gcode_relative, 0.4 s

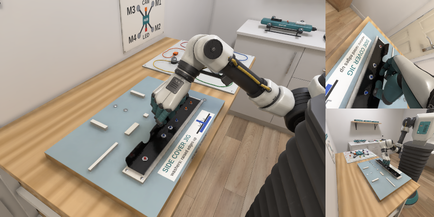R 441 -183 58, 18 -9 -98, 42 91 0, 7, tips 18 32 106, 18 63 108, 7 44 74, -10 40 66, -22 40 58. Base. Camera 364 277 459, 15 -78 -61, -97 -22 4

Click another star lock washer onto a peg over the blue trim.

G91 G1 X80.3 Y-29.4 Z13.9 A1.4 B2.5 C-14.1 S5.5
M100 (little) 0.5 -1.1 1.4
